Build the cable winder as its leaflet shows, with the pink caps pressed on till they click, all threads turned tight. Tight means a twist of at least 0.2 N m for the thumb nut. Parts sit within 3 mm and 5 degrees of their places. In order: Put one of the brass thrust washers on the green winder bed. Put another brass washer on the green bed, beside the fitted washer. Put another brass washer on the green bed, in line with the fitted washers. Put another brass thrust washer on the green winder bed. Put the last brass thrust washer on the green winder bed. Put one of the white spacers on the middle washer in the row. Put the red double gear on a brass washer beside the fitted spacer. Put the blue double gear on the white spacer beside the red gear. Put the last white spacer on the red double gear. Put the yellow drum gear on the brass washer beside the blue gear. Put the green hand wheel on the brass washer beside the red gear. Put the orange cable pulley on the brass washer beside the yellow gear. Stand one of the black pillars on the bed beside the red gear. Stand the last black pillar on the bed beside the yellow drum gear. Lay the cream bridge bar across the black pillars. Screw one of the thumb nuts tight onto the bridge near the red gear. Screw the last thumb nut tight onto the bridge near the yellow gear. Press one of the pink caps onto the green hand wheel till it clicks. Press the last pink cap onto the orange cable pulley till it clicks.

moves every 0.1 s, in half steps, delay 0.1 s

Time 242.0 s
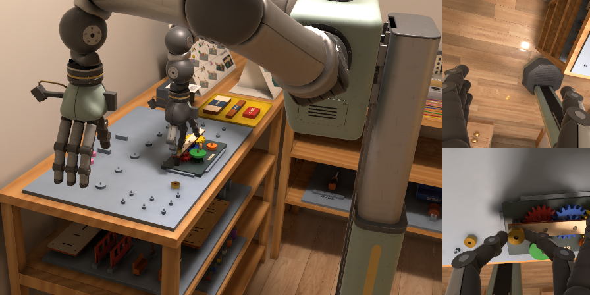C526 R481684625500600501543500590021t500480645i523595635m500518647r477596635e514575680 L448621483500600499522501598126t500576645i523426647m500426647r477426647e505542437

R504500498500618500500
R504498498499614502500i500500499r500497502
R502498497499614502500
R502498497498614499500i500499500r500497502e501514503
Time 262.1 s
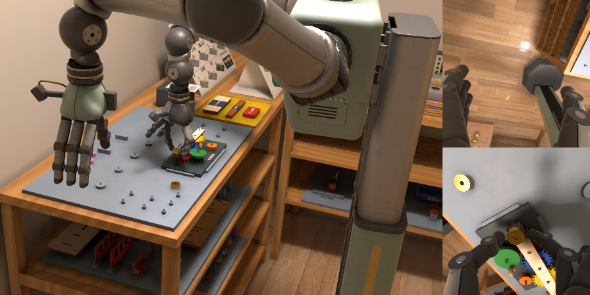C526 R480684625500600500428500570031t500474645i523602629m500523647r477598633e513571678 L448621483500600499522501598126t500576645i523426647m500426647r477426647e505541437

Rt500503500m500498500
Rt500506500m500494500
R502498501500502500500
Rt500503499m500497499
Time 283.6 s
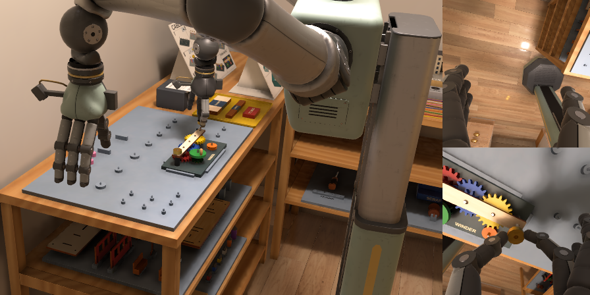C526 R497679668499600504477496597021t500480645i523589639m500518647r477589640e552573700 L448621483500600499522501598126t500576645i523426647m500426647r477426647e505541437

hold
hold
hold
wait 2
R501498498
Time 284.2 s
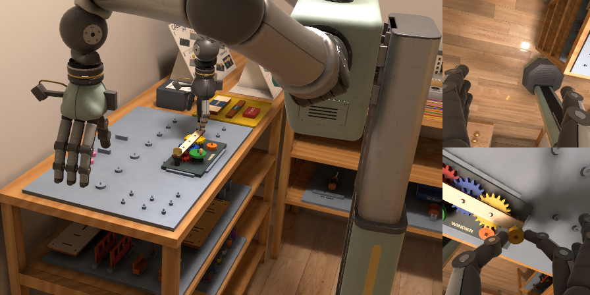C526 R496680668499600504476496597021t500480645i523589639m500518647r477589640e553575701 L448621483500600499522501598126t500576645i523426647m500426647r477426647e505542437

R502498497
R502498497
hold
hold
hold
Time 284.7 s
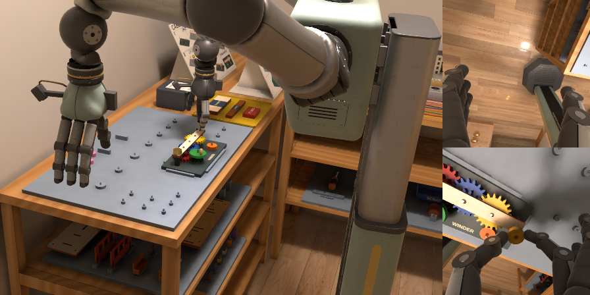C526 R496680668499600504476496597021t500480645i523589639m500518647r477589640e553575701 L448621483500600499522501598126t500576645i523426647m500426647r477426647e505542437

R500500500
R499502502
R499504502
R502504501
R503504499
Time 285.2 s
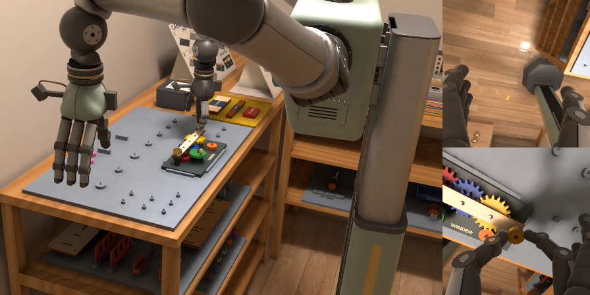C526 R496680668499600504476496597021t500480645i523589639m500518647r477589640e552575700 L448621483500600499522501598126t500576645i523426647m500426647r477426647e505542437

R503504499
R503504499
R503506499
R502506501498500499500
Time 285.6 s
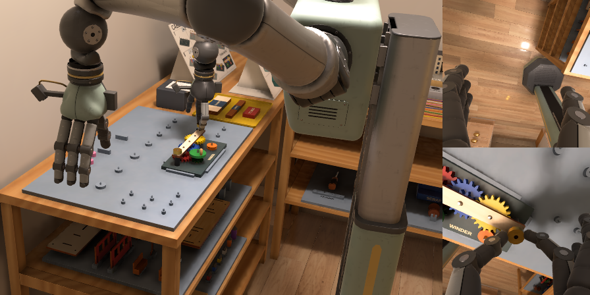C526 R496682668499600504476496597021t500480645i523589639m500518647r477589640e552576700 L448621483500600499522501598126t500576645i523426647m500426647r477426647e505542437

R502506501496500500500
R502506501494500499500
R502506501494500499500
R502504501
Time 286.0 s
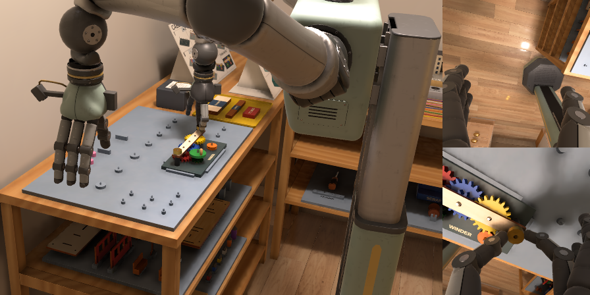C526 R496683668500600501476499597020t500479645i523589639m500518647r477589640e552576701 L448621483500600499522501598126t500576645i523426647m500426647r477426647e505542437

R503498499500500500500
hold
R503500499502500501500
hold
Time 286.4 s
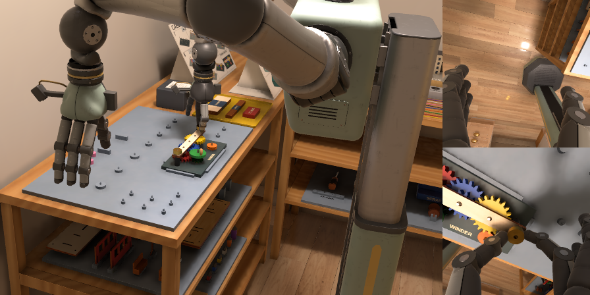C526 R496683668500600501476499597021t500480645i523589639m500518647r477589640e553576701 L448621483500600499522501598126t500576645i523426647m500426647r477426647e505542437

hold
hold
R503498499500506500500
R503498499500516500500
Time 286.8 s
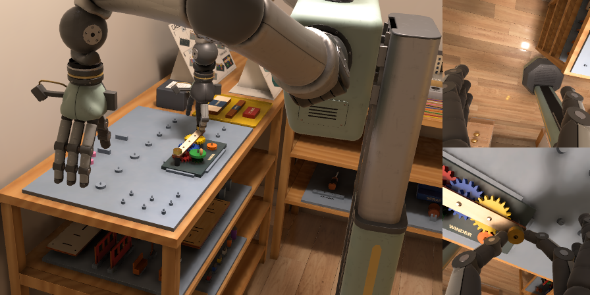C526 R496683668499600501476499597021t500480645i523589639m500518647r477589640e553576701 L448621483500600499522501598126t500576645i523426647m500426647r477426647e505542437

R503500499500532500500
R503500499500550500500
R503498499500578500500
R503498499500600500500
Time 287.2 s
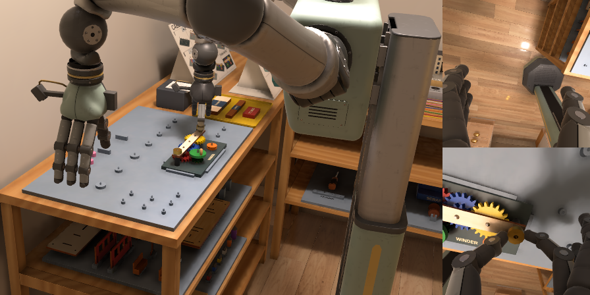C526 R496683668500600501506499600020t500480645i523589639m500518647r477589640e553577701 L448621483500600499522501598126t500576645i523426647m500426647r477426647e505542437

R503500499498610499500e492500498
R500498500498612499500
R500500500500612500500
R503500499500612500500
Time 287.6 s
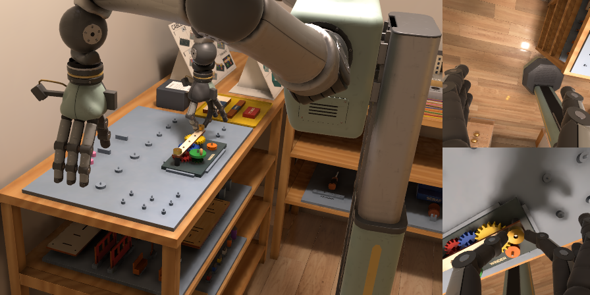C526 R496683668501600501583499556020t500480645i523589639m500518647r477589640e552578701 L448621483500600499522501598126t500576645i523426647m500426647r477426647e504541437

R503498499500612500500
R502498501500612500500
R502500501500612500500
R501498498500610500500
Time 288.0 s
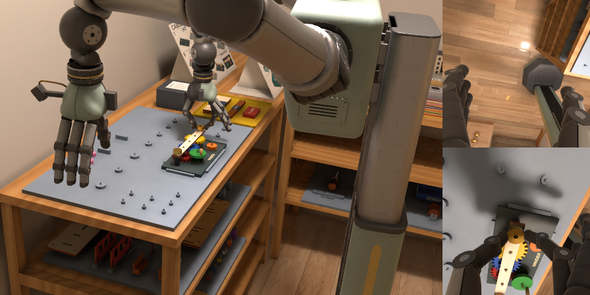C526 R496683668501600500597499476020t500480645i523589639m500518647r477589640e554581701 L448621483500600499522501598126t500576645i523426647m500426647r477426647e504541437

R501498498500612500500
R502500501498612499500
R502498501498610499500
R503498499500612500500
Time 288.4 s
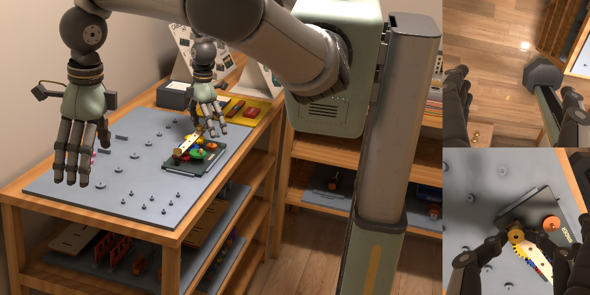C526 R496683668501600499556498417020t500480645i523589639m500518647r477589640e554582701 L448621483500600499522501598126t500576645i523426647m500426647r477426647e504541437

R501498498500610500500
R502500501500612500500
R502500501500614500500e495488501
R503498499500612500500
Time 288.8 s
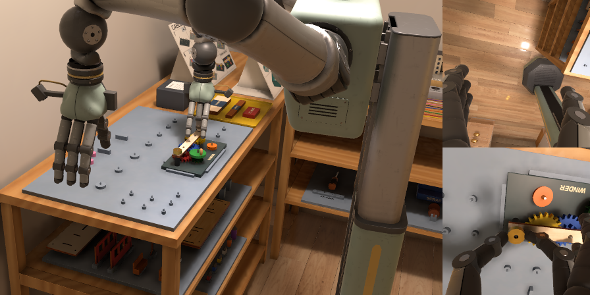C526 R496684668500600499466499406020t500480645i523589639m500518647r477589640e555583701 L448621483500600499522501598126t500576645i523426647m500426647r477426647e505541437

R501498498500610500500
R502500501500610500500
R502498501500614500500e497500501
R503498499500612500500
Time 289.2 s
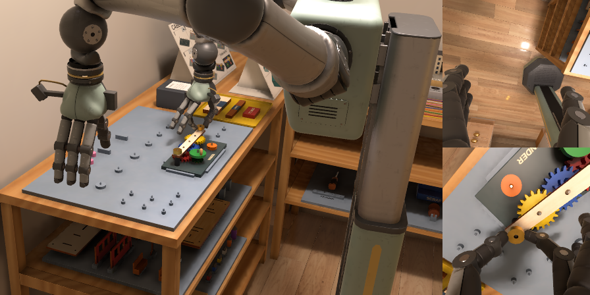C526 R496684668499600500412499452020t500480645i523589639m500518647r477589640e556583701 L448621483500600499522501598126t500576645i523426647m500426647r477426647e505541437

R503498499500610500500
R502498501499612502500
R502498501499612502500e496500500
R502498501500604500500
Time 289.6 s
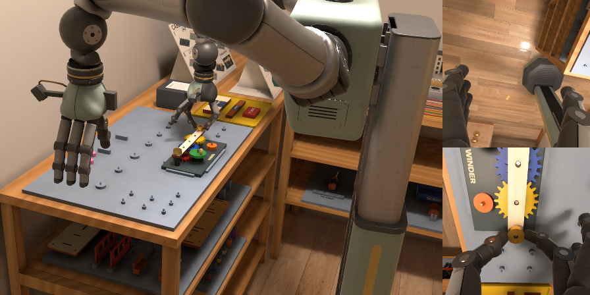C526 R496684668499600501410499543020t500480645i523589639m500518647r477589640e556584701 L448621483500600499522501598126t500576645i523426647m500426647r477426647e505542437

R500498500500564500500
R500500500500524500500
R502498501500504500500
hold
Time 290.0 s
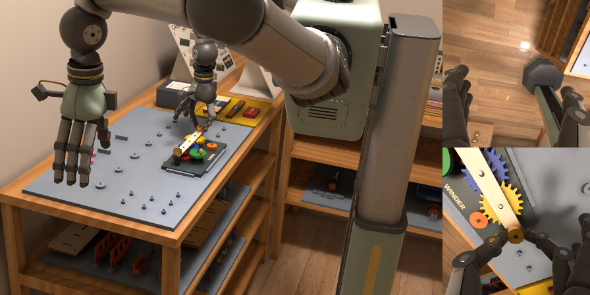C526 R496684668499600501426499567020t500480645i523589639m500517647r477589640e556584701 L448621483500600499522501598126t500576645i523426647m500426647r477426647e505542437

Rt500504499m500495498
Rt500501500m500498500
R500500500500498500500t500499500m500501500
R502500501500490500500
R503500499500474500500t500499500m500501500
R501500498500438500500m500502500
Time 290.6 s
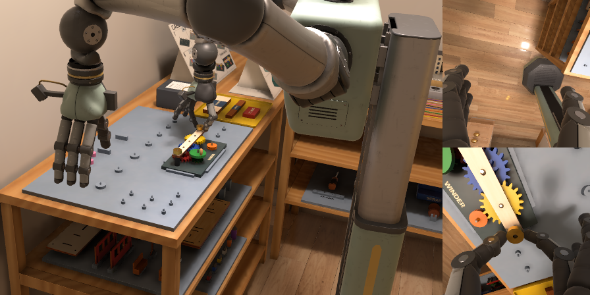C526 R496684668499600501420499560023t500478645i523589639m500519647r477589640e556584701 L448621483500600499522501598126t500576645i523426647m500426647r477426647e505542437

R500500500500404500500t500497500m500503500
R500500500500388500500t500495500m500505500e494496499
R501500498501386498500t500495499m500504500
R501498498501384498500t500498500i500505497r500505497
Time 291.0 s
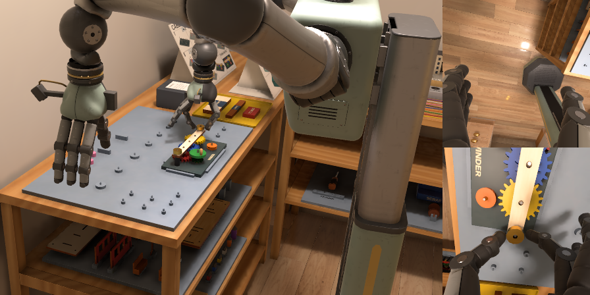C526 R496684668500600500401500487031t500474645i523589639m500523647r477589640e555584701 L448621483500600499522501598126t500576645i523426647m500426647r477426647e505542437

R504498498500382500500t500501500i500509494r500509493e491494499
R502498497500382500500i500511493r500511492
R501498498500386500500i500509494r500509493
R503500499500386500500r500506495e493496500
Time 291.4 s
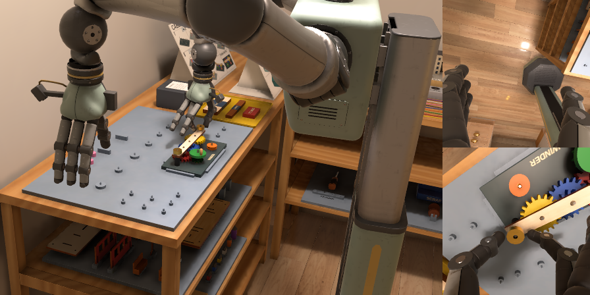C526 R496684668500600500438500422032t500474645i523598633m500524647r477598633e554583701 L448621483500600499522501598126t500576645i523426647m500426647r477426647e505542437

R503500499500384500500i500503498r500503497
R504498498500382500500
R503498499500382500500e493492496
R503498499500384500500
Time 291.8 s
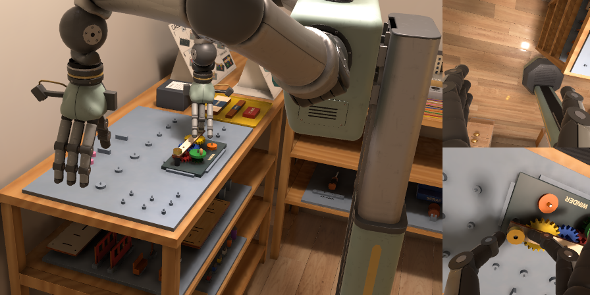C526 R496684668501600500530500404031t500475645i523602630m500524647r477602629e554581701 L448621483500600499522501598126t500576645i523426647m500426647r477426647e505542437

R503498499501384503500i500501499
R503498499501384503500
R503498499500384500500e494490499
R503500499500382500500
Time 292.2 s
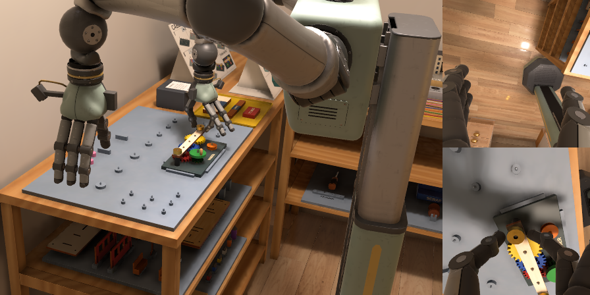C526 R496684668500600500592500461031t500475645i523602629m500524647r477602629e554580701 L448621483500600499522501598126t500576645i523426647m500426647r477426647e505542437

R502500501502384501500
R503498499502384501500
R503498499500386500500e494490499
R502498501500384500500
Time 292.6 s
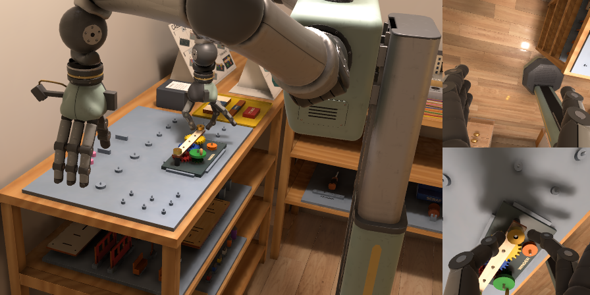C526 R496684668500600500594500535031t500475645i523603629m500524647r477602629e554580701 L448621483500600499522501598126t500576645i523426647m500426647r477426647e505542437

R502498501500384500500
R504500500500386500500
R502500501500384500500e494490499
R502498501502382501500
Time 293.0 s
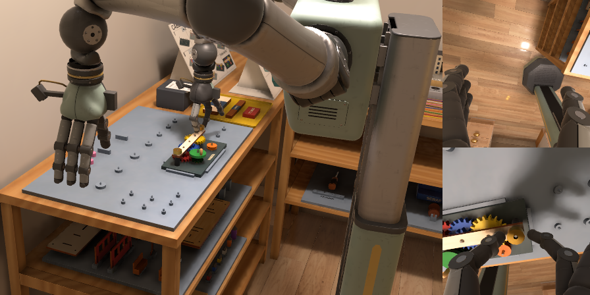C526 R496684668500600500534500594031t500475645i523603629m500524647r477602629e553578701 L448621483500600499522501598126t500576645i523426647m500426647r477426647e505542437

R500496500501392503500
R503498499500432500500
R503500499500476500500
R501500498500496500500
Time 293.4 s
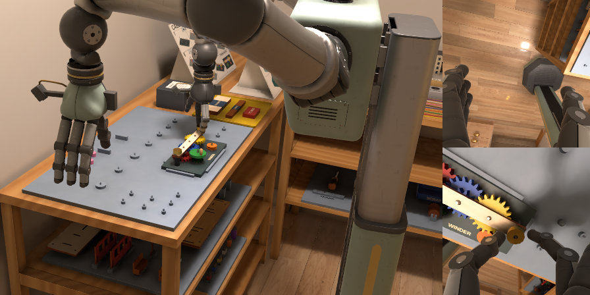C526 R496684668500600500472500596031t500475645i523603629m500524647r477602629e553577701 L448621483500600499522501598126t500576645i523426647m500426647r477426647e505542437

hold
Rt500503500m500497500
R502498501t500506500m500494500
R502498501500502500500
Rt500506500m500494500
